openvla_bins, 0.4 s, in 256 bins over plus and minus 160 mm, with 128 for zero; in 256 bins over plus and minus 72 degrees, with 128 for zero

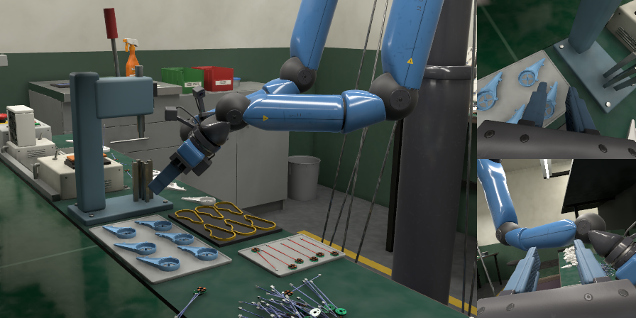R -5 -100 1248, 49 -14 -86, -85 11 -51, 52. L -167 52 1163, -71 66 26, 13 -24 96, 30. Base. Camera 426, 1 -97 -24

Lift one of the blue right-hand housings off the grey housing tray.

128 135 129 128 128 128 142 128 135 130 128 128 128 82 128 128 128
